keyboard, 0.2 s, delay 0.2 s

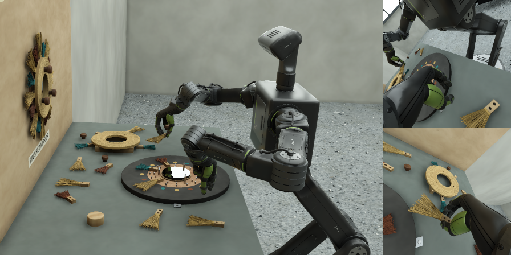R -74 651 1889, 0 100 0, -87 0 50, 11, tips 15 34 124, 23 60 125, 6 59 125, -10 43 56, -22 41 51. L 85 655 1393, -1 100 0, -35 0 -94, 20, tips 14 -30 124, 23 -64 125, 7 -65 125, -10 -40 66, -21 -39 59. Base. Camera 1580, 2 31 95, 100 -6 0

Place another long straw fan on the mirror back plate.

R> d10 s46 q11 x11 L> d13 f15 s29 q4
